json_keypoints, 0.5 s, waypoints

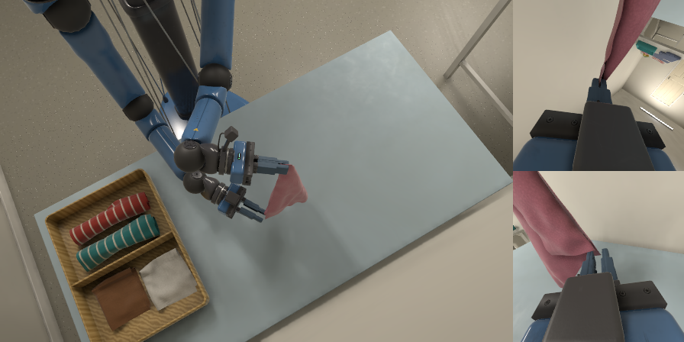R 704 -23 162, 83 55 -10, 55 -83 0, 14. L 680 62 424, 56 82 -14, -82 51 -25, 2. Base. Camera 932 -107 1318, -29 12 -95, 49 87 -4
{"right": {"points": [604.3, -88.9, 174.0, 694.2, -8.5, 161.7, 713.3, -37.2, 161.8]}, "left": {"points": [613.1, -36.7, 440.3, 670.8, 67.3, 421.0, 688.7, 56.1, 426.6]}, "base": [0.0, 0.0, 0.000]}

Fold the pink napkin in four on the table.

{"right": {"points": [594.7, -87.5, 167.4, 684.6, -7.1, 155.1, 703.7, -35.8, 155.2]}, "left": {"points": [613.1, -36.8, 440.4, 671.5, 66.8, 421.3, 687.9, 56.6, 426.4]}, "base": [-0.1, 0.0, 0.000]}
